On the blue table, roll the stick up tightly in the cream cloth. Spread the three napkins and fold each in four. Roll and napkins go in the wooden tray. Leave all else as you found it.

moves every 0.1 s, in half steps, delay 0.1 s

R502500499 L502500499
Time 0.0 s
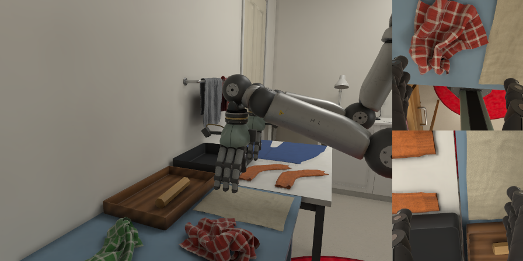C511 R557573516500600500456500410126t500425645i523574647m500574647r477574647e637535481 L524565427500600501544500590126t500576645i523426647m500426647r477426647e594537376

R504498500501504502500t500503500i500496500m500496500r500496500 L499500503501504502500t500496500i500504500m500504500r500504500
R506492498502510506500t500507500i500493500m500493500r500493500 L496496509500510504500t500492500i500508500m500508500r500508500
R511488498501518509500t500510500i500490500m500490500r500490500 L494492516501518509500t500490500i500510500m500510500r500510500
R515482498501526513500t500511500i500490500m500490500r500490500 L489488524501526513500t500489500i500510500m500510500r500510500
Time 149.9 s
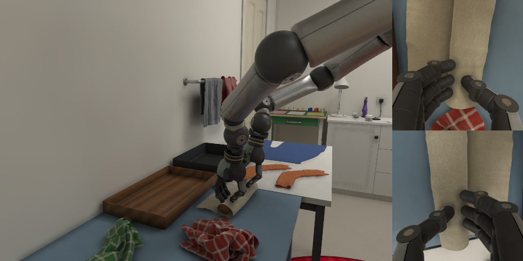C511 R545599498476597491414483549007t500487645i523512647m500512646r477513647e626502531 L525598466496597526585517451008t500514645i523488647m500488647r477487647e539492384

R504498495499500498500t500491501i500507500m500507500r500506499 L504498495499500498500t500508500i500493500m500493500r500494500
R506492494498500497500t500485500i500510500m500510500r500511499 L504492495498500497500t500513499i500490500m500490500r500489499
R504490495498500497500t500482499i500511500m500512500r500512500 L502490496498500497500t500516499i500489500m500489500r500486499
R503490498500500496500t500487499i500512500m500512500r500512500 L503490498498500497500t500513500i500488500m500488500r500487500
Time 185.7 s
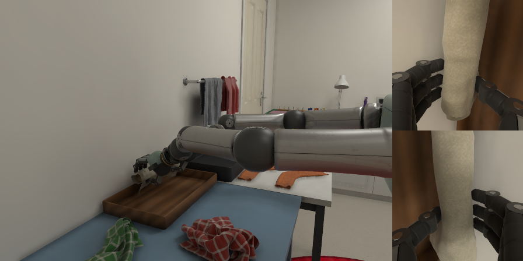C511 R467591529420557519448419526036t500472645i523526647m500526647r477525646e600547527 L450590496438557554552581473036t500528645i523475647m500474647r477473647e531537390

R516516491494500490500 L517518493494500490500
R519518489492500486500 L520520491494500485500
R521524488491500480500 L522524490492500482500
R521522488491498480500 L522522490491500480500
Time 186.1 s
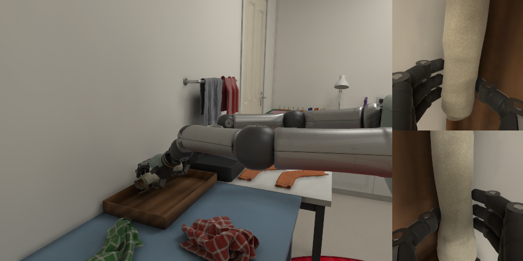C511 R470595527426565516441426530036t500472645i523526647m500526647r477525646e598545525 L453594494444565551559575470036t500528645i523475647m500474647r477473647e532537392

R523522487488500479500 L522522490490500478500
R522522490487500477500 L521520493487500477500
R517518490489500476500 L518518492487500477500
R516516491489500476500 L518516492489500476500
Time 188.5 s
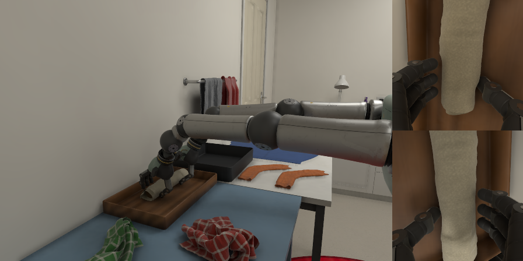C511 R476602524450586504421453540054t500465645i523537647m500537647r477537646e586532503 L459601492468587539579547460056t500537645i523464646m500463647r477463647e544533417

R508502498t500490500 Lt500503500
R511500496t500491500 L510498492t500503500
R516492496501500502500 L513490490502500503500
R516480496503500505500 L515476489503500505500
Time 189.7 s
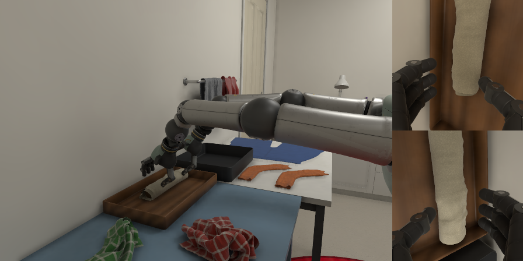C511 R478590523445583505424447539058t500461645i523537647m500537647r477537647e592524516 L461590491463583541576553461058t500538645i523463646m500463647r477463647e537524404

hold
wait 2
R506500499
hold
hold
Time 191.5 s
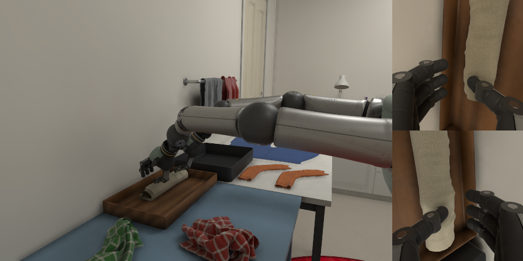C511 R473591525435575511432436535021t500479645i523518646m500518647r477518646e595526520 L456590493453576546569564465023t500521644i523480646m500480647r477480646e534526398

R498510501502500503500t500505498i500497499m500497499r500497499 L498510501503500505500t500499500i500501500m500502500r500502500
R501510497t500508497i500495499m500496499r500495499 L500512500t500497500i500502500m500503500r500503500
R504510500t500499501i500501500m500501500r500501500 L503510498t500507503i500498502m500498502r500498502
R503510501r500502501 L503510498
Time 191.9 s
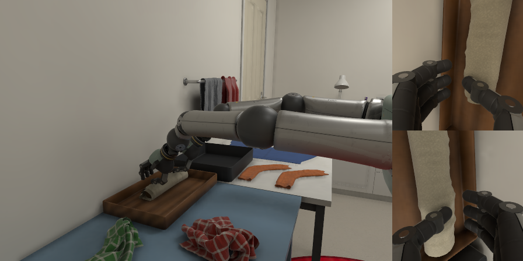C511 R472593526434574511432435534011t500485642i523514645m500515645r477515645e595528521 L456592493452574547567566466014t500516643i523483646m500484646r477484646e534528397

R502510499 L503510498
R503508498m500502501 L502508499t500502501m500499500r500499500
R502506499 L502506499
R498504501 L498504501
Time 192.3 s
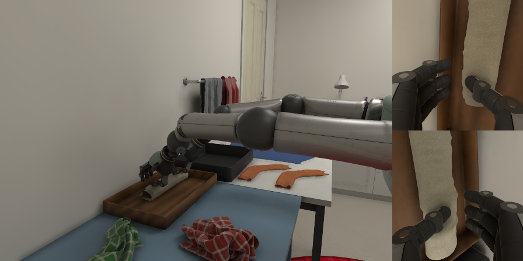C511 R472594526434574511433435534018t500482644i523518646m500518647r477518647e595529520 L455593493452574547567566466019t500520645i523482647m500482647r477482647e534529398

R493504504t500498501 L493502504
R490504506 L489502504
R490504506 L489502504
R490504506t500497501 L489504504
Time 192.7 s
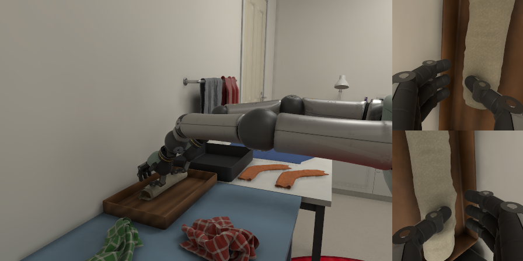C511 R470594527434574511432435534018t500482644i523518646m500518647r477518647e592530517 L453594494452574547567566466019t500519645i523482647m500482647r477482647e535530402

R489506504t500496501 L489504504t500501500
R489506504 L490504503
R489508504t500495502 L491506505
R490506506 L489504504t500502501
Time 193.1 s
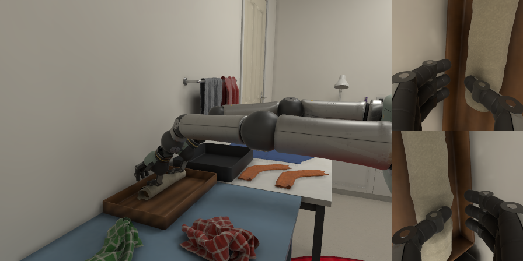C511 R466595529434574511432435534018t500482644i523518646m500518647r477518647e589532511 L450594496452574547567566466018t500518644i523482647m500482647r477482647e539533409

R493504504t500494502 L493500504t500503501
R498500501 L498496501
R503494498 L503490498t500503501
R509484495t500495501 L508484493
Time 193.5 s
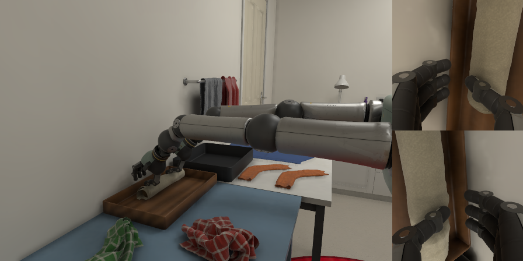C511 R465594530434574511432435534021t500479645i523518646m500518647r477518647e587533506 L448593497452574547567565466020t500520645i523482647m500482647r477482647e543534415

R512476493 L511476491t500500499
R518464492500500500500t500500499 L518464488499500498500t500499500
R524460489499500498500t500503499 L524460486498500497500
R519472494 L519474489
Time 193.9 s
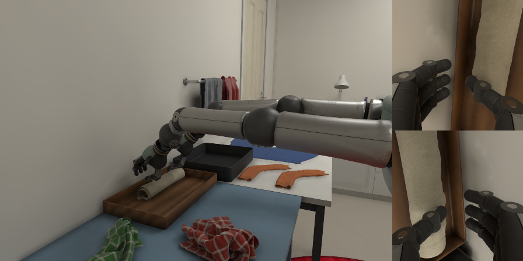C511 R467587528434575511432435535023t500478645i523518646m500518647r477518647e590528512 L450586496453575547568565465020t500520645i523482647m500482647r477482647e539528409

hold
hold
L503502498
hold
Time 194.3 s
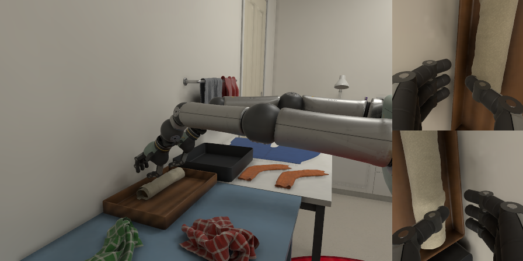C511 R468586528435575511432436535021t500479645i523518646m500518647r477518647e590527513 L451585495453575546568564465020t500520645i523482647m500482647r477482647e538527408

hold
L506498494
R505500497 L506498494
hold
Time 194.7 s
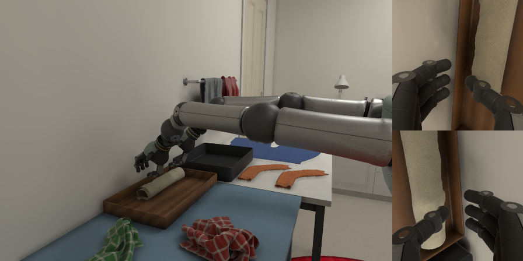C511 R468586528435575511432435535021t500480645i523518646m500518647r477518647e590527513 L451585495453575546568564465020t500520645i523482647m500482647r477482647e538527407

hold
hold
R504498500 L507498496
R503492498e491488484 L507492496e505494509
R505482497e491478484 L505482497e504484511
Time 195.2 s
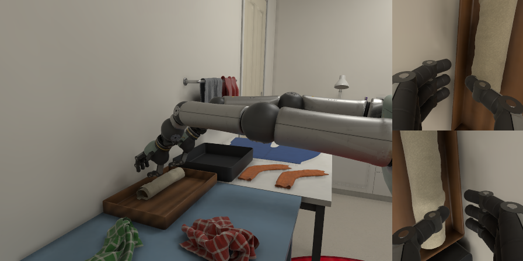C511 R468585528435575511432436535021t500480645i523518646m500518647r477518647e590525513 L451584495453575546568564465020t500520645i523482647m500482647r477482647e538526406

R505470497500500500500e492472486 L505472497e507474512
R506464499e492468486 L505464497e507468512
R505454497e492464486 L505454497e508462514
R504456500e493464488 L504456495e508464514
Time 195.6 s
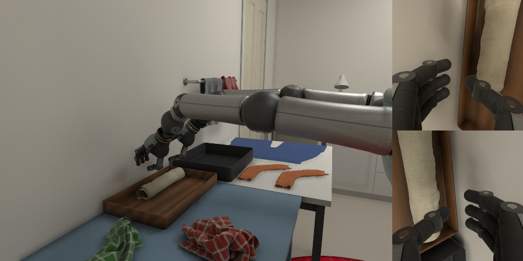C511 R468576528435575511432436535021t500480645i523518646m500518647r477518647e590517512 L452575495453575546568564465020t500520645i523482647m500482647r477482647e538518407

R506466499e493468488 L504466495e505470513
R505468497e493468488 L504468495e505470513
R503464498e493466488 L503464498e507466512
R503466498e493470488 L505468497e507468512
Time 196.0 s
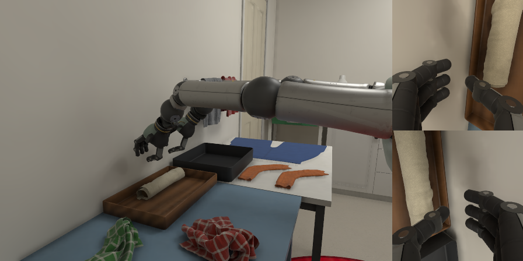C511 R468568528435575511432436535021t500480645i523518646m500518647r477518647e590509512 L451567495453575546568564465020t500520645i523482647m500482647r477482647e538510407

R506468499e493474488 L507468496e505472513
R506468499e493470488 L505466497e504470511
R506466499e493466488 L504466495e505468513
R505466497e493468488 L505468497e505468513
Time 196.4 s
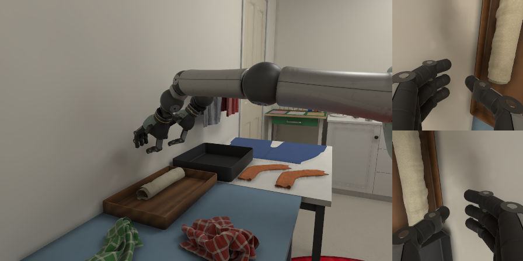C511 R468561528435575511432436535021t500480645i523518646m500518647r477518647e590501512 L451559495453575546568564465020t500520645i523482647m500482647r477482647e538502407

R504460500e493466488 L504462495e507464512
R506466499e492470486 L505466497e505468513
R505464497e492468486 L505464497e505468513
R505462497e493464488 L505462497e505464513
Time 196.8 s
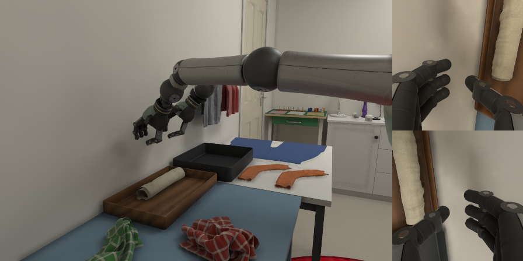C511 R468552528435575511432436535021t500480645i523518646m500518647r477518647e590493512 L451551495453575546568564465020t500520645i523482647m500482647r477482647e538494407

R505458497e493460488 L504458495e507462512
R506464499e492466486 L506464494e507466512
R506468499e492472486 L507468496e505472513
R506468499e492470486 L505466497e505470513
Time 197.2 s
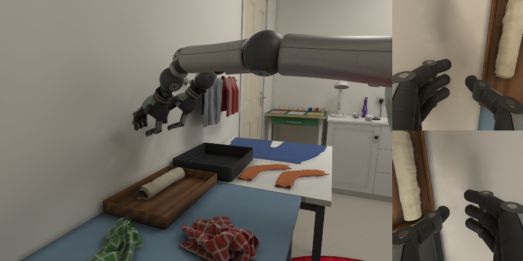C511 R468544528435575511432436535021t500480645i523518646m500518647r477518647e590485512 L452543495453575546568564465020t500520645i523482647m500482647r477482647e538486406

R504468500e492470486 L504468495e505470513
R505464497e492468486 L504466495e505468513
R505464497e493468488 L504466495e506466515
R505468497e493468488 L505470497e505468513
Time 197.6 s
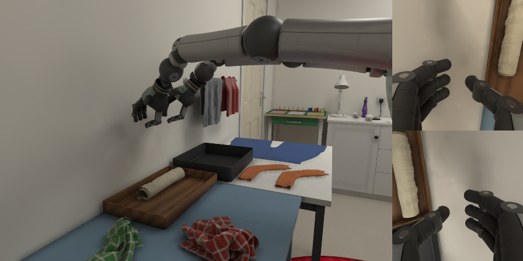C511 R468536528435575511432436535021t500480645i523518646m500518647r477518647e590477513 L451535495453575546568564465020t500520645i523482647m500482647r477482647e538478406

R506480499e493476488 L507480496e505478513
R506492499 L507492496e504494511
Le506500510
Re492506486 L503500496e508502514
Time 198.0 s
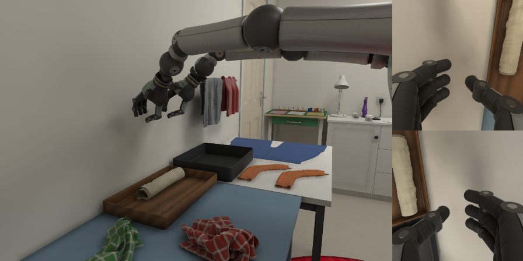C511 R468533528435575511432436535021t500480645i523518646m500518647r477518647e590473513 L452533495453575546568564465020t500520645i523482647m500482647r477482647e538474406

hold
hold
hold
E512506
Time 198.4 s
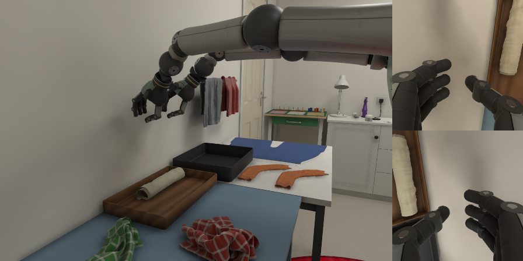C511 R468533528435575511432436535021t500480645i523518646m500518647r477518647e590473513 L451532495453575546568564465020t500520645i523482647m500482647r477482647e538474406

E535517
E559529
E567533
E552526
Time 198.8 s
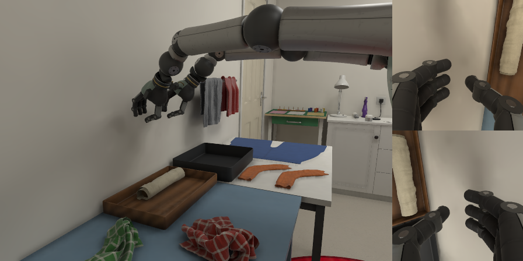C511 R468533528435575511432436535021t500480645i523518646m500518647r477518647e590473513 L451532495453575546568564465020t500520645i523482647m500482647r477482647e538474406

hold
hold
hold
hold
